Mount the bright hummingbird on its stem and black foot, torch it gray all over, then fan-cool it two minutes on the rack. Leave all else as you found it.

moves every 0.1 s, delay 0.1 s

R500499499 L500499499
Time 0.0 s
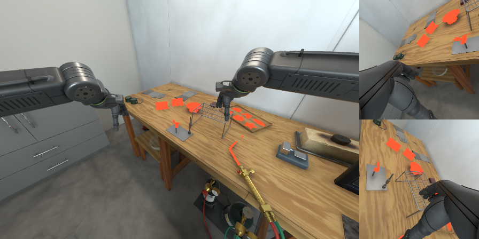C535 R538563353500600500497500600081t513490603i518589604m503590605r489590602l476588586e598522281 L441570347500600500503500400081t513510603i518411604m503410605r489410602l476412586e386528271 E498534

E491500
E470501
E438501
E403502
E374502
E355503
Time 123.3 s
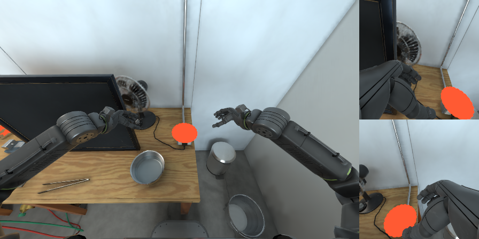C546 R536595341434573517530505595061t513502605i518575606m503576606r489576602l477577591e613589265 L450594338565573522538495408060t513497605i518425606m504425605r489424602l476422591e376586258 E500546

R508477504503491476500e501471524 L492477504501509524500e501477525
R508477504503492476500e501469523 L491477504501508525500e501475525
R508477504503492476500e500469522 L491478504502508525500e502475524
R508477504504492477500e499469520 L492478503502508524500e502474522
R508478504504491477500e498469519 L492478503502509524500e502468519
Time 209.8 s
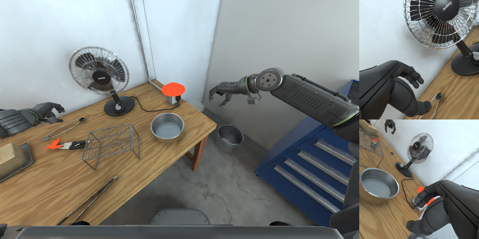C549 R537591354478597514418474551034t512516605i520562605m506563606r492534555l482533550e613563280 L360603343487592536531538413034t512484604i520437605m505438605r492466555l482467550e368545236 E500549

L474499457499494500500 B509497480
L476500459499494499500 B509497482
L478500462499495499500 B508497483
L480500465500495500500 B508497484
L483499468500496500500 B507498486
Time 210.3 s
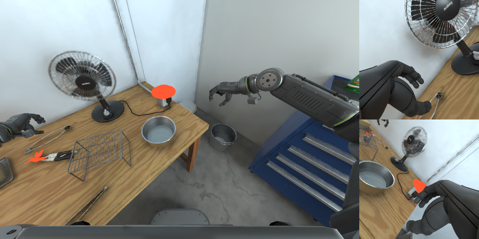C549 R537591354478597514418474551034t512516605i520562605m506563606r492534555l482533550e613564280 L349603326485593534538538416034t512484604i520437605m505438605r492466555l482467550e372535225 E500549

L485499471500496500500 B506498487
L487500475 B505498489
L489500478500497500500 B504498491
L492499482 B503499493
L493499486500498500500 B502499494
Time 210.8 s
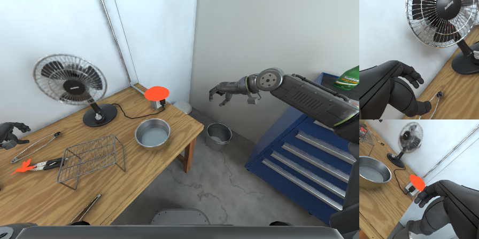C549 R537591354478597514418474551034t512516605i520562605m506563606r492534555l482533550e613564280 L344603316483593534542538417034t512484604i520437605m505438605r492466555l482467550e373534218 E500549

L495499490 B502500496
L497500493
hold
hold
hold
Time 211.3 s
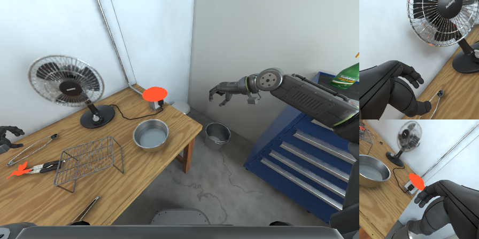C549 R537591354478597514418474551034t512516605i520562605m506563606r492534555l482533550e613564280 L342603313483593534543538418034t512484604i520437605m505438605r492466555l482467550e374534216 E500549

hold
L501499499
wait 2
L500499500
L494496506501499502500
L482490519503497506500
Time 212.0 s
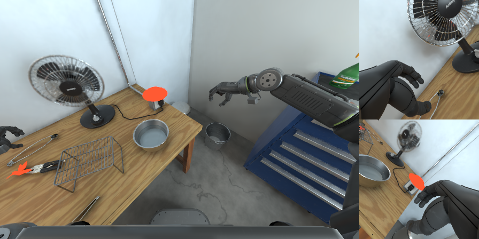C549 R537591354478597514418474551034t512516605i520562605m506563606r492534555l482533550e613564280 L342603313483593534543538418034t512484604i520437605m505438605r492466555l482467550e374534216 E500549

L467482535504494511500e489521523
L452474550506489515500e485533535
L441470559506484516500e484543546
L436471561504479513500e486551557
L437482555500475506500
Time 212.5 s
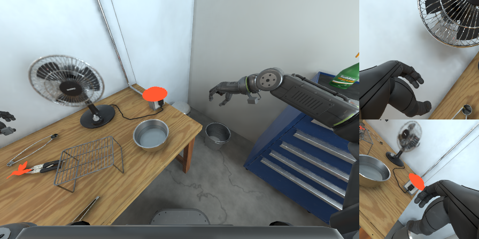C549 R537591354478597514418474551034t512516605i520562605m506563606r492534555l482533550e613564280 L326596328465587536545549425034t512484604i520437605m505438605r492466555l482467550e370541225 E500549

L446501544495473496500
L462526532490475486500e507560572
L482550522486479476500e515558570
L503568514484486470500e519552565
L520575508484492467500e523545554
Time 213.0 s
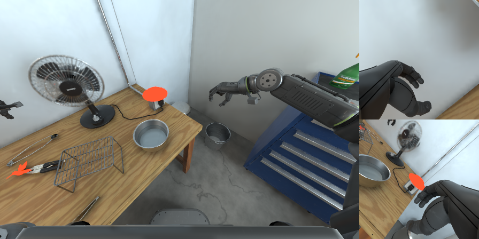C549 R537591354479597514418474551034t512516605i520562605m506563606r492534555l482533550e613563280 L308600343467593516571536440034t512484604i520437605m505438605r492466555l482467550e369563250 E500549

L530568505486497470500
L529551503490500477500
L521531501494501486500
hold
L506505499499500497500
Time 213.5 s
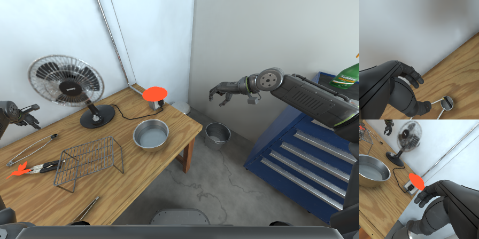C549 R537591354478597514418474551034t512516605i520562605m506563606r492534555l482533550e613563280 L318623344499600500580501440034t512484604i520437605m505438605r492466555l482467550e376575265 E500549

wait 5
L501498499
hold
hold
hold
R501501499
R501506499e499507501 L501505499e501508502
R501515499e499516501 L501514499e501517502
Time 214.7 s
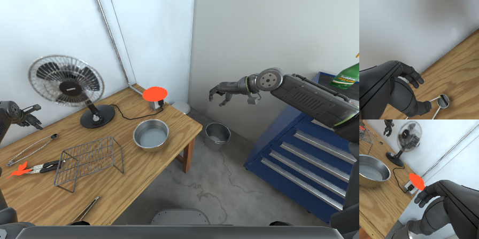C549 R537591354478597514418474551034t512516605i520562605m506563606r492534555l482533550e613563280 L318623345500600500580500440034t512484604i520437605m505438605r492466555l482467550e376576266 E500549

R501524499e499525501 L501524499e501526502
R501529499e499530501 L501529499e501531502
R501529499e499531501 L501529499e501531501
R501524499e499526501 L501523499e501527501
R501515499 L501514498
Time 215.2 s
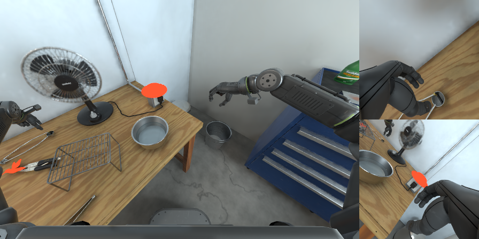C549 R537591354478597514418474551034t512516605i520562605m506563606r492534555l482533550e613563280 L318624345500600500580500440034t512484604i520437605m505438605r492466555l482467550e376576266 E500549

L501506498
hold
hold
hold
L501502499t501504500i500496500m500496500
L501505500t501509500i500491500m500490500
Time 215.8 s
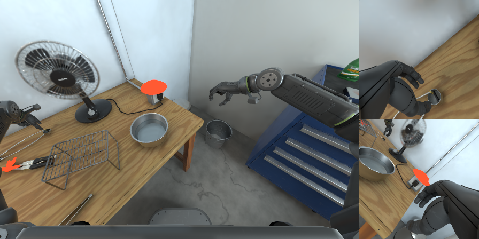C549 R537591354478597514418474551034t512516605i520562605m506563606r492534555l482533550e613563280 L318623345500600500580500440034t512484604i520437605m505438605r492466555l482467550e376576266 E500549

L501509500500499500500t500510500i500491500m500490500
L501512501
L501514501500498500500
L501515500i500499500
L501513500
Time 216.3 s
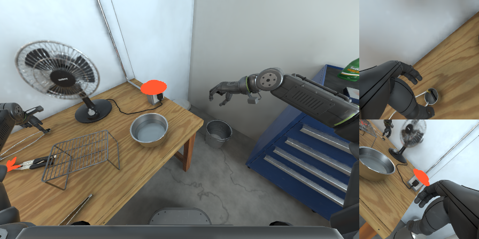C549 R537591354478597514418474551034t512516605i520562605m506563606r492534555l482533550e613563280 L318627345500600500581500441054t512494604i520428605m505427605r492466555l482467550e378578268 E500549

L501512499
L501511499
L501511499
L501511499
L501510499
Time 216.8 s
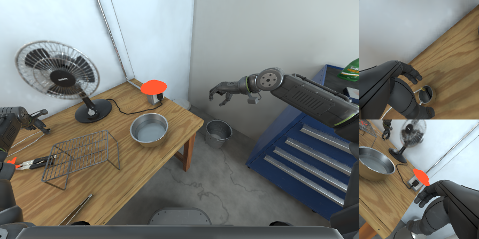C549 R537591354478597514418474551034t512516605i520562605m506563606r492534555l482533550e613563280 L318632345500600500581500441055t512495604i520427605m505427605r492466555l482467550e379579269 E500549

L501508499
L501506499
L501504499
hold
hold
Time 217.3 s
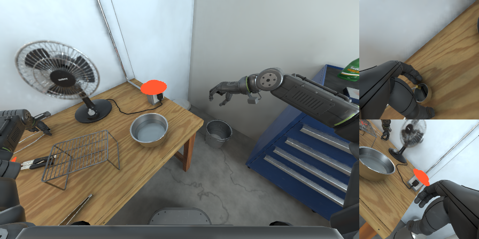C549 R537591354478597514418474551034t512516605i520562605m506563606r492534555l482533550e613563280 L318635345500600500581500441055t512495604i520427605m505427605r492466555l482467550e380580270 E500549

hold
hold
Lm500500501
hold
hold
R500500499
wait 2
L501499499t500493500i500506500m500505500
L501498499
Lm500505500
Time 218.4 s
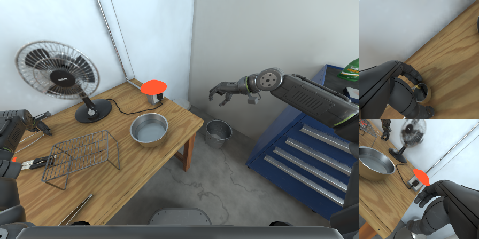C549 R537591354478597514418474551034t512516605i520562605m506563606r492534555l482533550e613563280 L318636345500600500581500441049t512492604i520430605m505429605r492466555l482467550e380580271 E500549

Lt500495501i500505501m500505500
Lt500496501i500505501m500505500
Lt500496500i500505500m500505500
Lt500496500i500507500m500505500
Lt500496500i500507500m500505500
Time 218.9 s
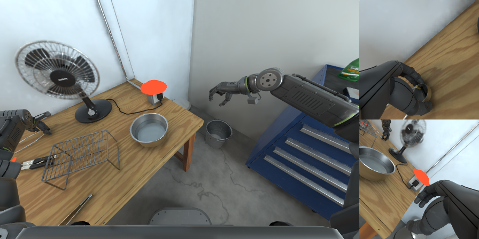C549 R537591354478597514418474551034t512516605i520562605m506563606r492534555l482533550e613563280 L318635345500600500581500441034t512484605i520438606m505437605r492466555l482467550e380580270 E500549

Lt500496500i500506500m500505500
Lt500501500i500501499m500505500
Lt500498500i500503499m500501500
Lt501487497i499508498m500504498r500500499l500500499
Lt502476494i499512497m500508496r500500497l500500498
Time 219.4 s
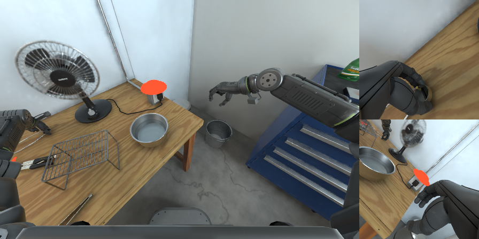C549 R537591354478597514418474551034t512516605i520562605m506563606r492534555l482533550e613563280 L318635345500600500581500441030t512485605i520443605m505441606r492466555l482467550e380580270 E500549

Lt503470490i498515495m500512495l501500498
Lt503472491r500500498l501500498
Li498516496r500500498l501500498
Lr500500498
Lr500500498l500500498
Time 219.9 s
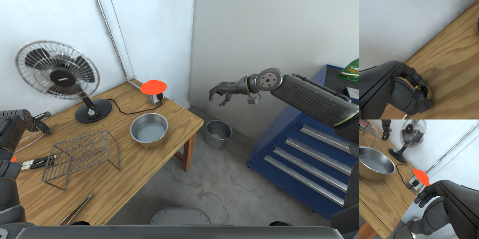C549 R537591354478597514418474551034t512516605i520562605m506563606r492534555l482533550e613563280 L318635345500600500581500441026t513482605i520444606m506442605r492466551l483467547e380580270 E500549

L501498498
L501495498i497515495r500500498l500500498
L501492498
L501486499
L501481499r500499499l500499499
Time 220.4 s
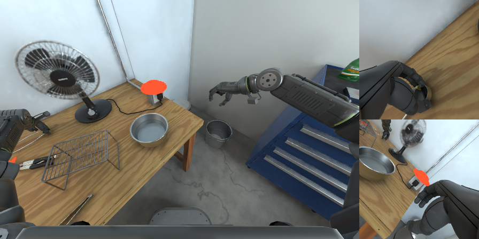C549 R537591354478597514418474551034t512516605i520562605m506563606r492534555l482533550e613563280 L318634345500600500581500441026t512482605i520444606m506442605r492466549l482467544e380580270 E500549

L501478499
L501476499
L501475499
L501475499r499499499l500499499
L502476499
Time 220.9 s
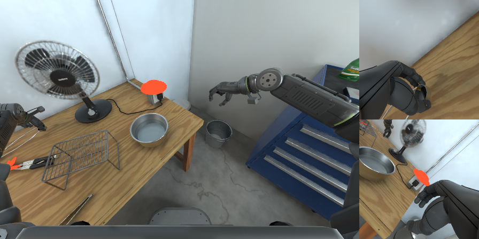C549 R537591354478597514418474551034t512516605i520562605m506563606r492534555l482533550e613563280 L318626345500600500581500441026t512482605i520444606m506442605r492465548l482466543e378578268 E500549

L501476499
L501479499
L501483499
L501488499
L501493499
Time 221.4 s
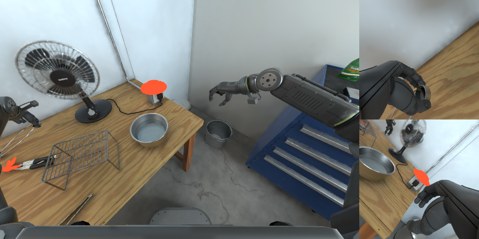C549 R537591354478597514418474551034t512516605i520562605m506563606r492534555l482533550e613563280 L318619345500600500581500441026t512482605i520444606m506442605r491465547l482465543e377575267 E500549

hold
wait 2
L501496497502500499500
L500493496505500497500
L500488494509499494500
L499485492512500491500
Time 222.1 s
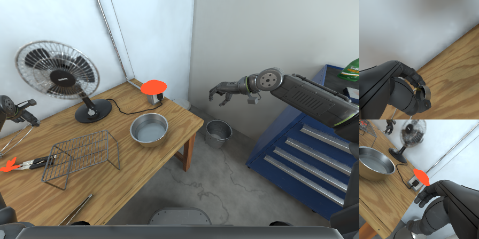C549 R537591354478597514418474551034t512516605i520562605m506563606r492534555l482533550e613563280 L318617345502600503581500442026t512482605i520444606m506442605r491465547l482465543e375574265 E500549

L499482491515500489500
L499481491516500488500
L499480491517500488500t505472490m499513495r500499500
L499480491517500488500
L498480491517500488500
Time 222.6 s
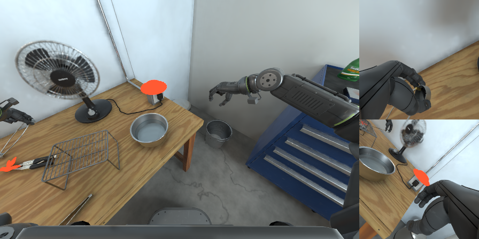C549 R537591354478597514418474551034t512516605i520562605m506563606r492534555l482533550e613563280 L318612343515597520581500442026t512482604i520444606m506442605r491464547l482465543e373572258 E500549

L498481490516500488500
L498481490516500488500e495490481
L499481490516500488500e495488481
L499480490517499488500t502473491
L499479489517499488500
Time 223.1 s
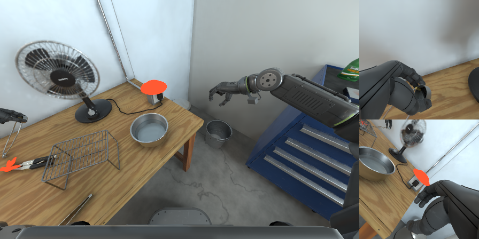C549 R537591354478597514418474551034t512516605i520562605m506563606r492534555l482533550e613563280 L318604341529587540581500441026t514481604i520444606m505442605r491464547l482465543e370569250 E500549

L500479488517500488500
L501478488517500488500e497492482
L501477489517500488500e499502484
L501476488517500488500
L501477487517500488500
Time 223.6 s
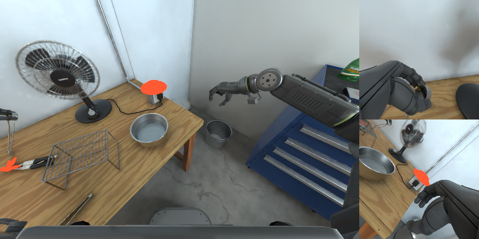C549 R537591354478597514418474551034t512516605i520562605m506563606r492534555l482533550e613563280 L318596338541570558581500442026t513481604i520444606m505442605r491464547l482465543e368565243 E500549

L501477486516500488500
L502477485516500489500
L504476485515500489500
L508474483513500491500
L511472482510500493500
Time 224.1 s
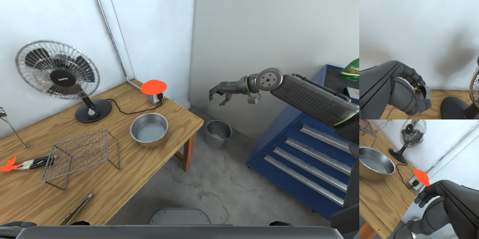C549 R537591354478597514418474551034t512516605i520562605m506563606r492534555l482533550e613563280 L318587334551550570581500441026t513481604i520444606m505442605r491464547l482465543e369572238 E500549

L513471480508500495500
L515470479507500496500
L516470478506500496500
L516471479506500496500
L514474481505500496500
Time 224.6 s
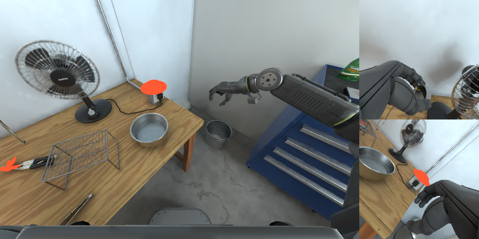C549 R537591354478597514418474551034t512516605i520562605m506563606r492534555l482533550e613563280 L323576327554537575581500442026t513481604i520444606m505442605r491464547l482465543e371579230 E500549

L511479485504500497500
L508486490503500498500
hold
hold
Lt501473491m500512496
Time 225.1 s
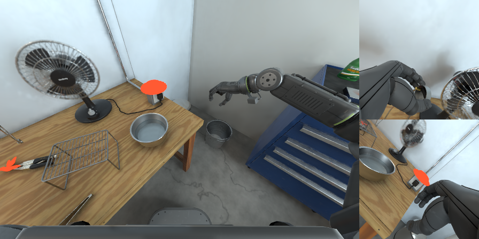C549 R537591354478597514418474551034t512516605i520562605m506563606r492534555l482533550e613563280 L327569322555532577581500442026t513481604i520444606m505442605r491464547l482465543e373582226 E500549

hold
hold
hold
hold
hold
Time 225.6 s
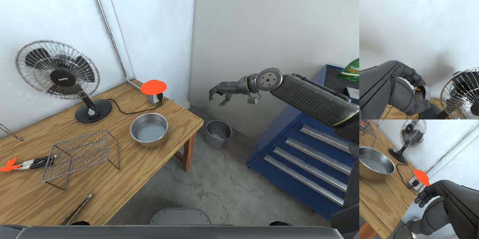C549 R537591354478597514418474551034t512516605i520562605m506563606r492534555l482533550e613563280 L327569322555531577581500442026t511481604i520444606m506441606r491464547l482465543e373582226 E500549

L502498500
Lt505473491m499513495
hold
hold
hold
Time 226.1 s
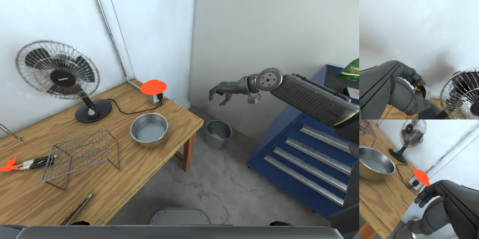C549 R537591354478597514418474551034t512516605i520562605m506563606r492534555l482533550e613563280 L327569322555531577581500442026t512481604i520444606m505442605r491464547l482465543e373582226 E500549

R501497499e500498500 L501496499e499494499
R501490499e500491500 L501490499e499487499
R501481499e500482500 L501481498e499479499
R501474498e500475500 L501473498e500474500
R501472498e500473500 L501472498e500472500
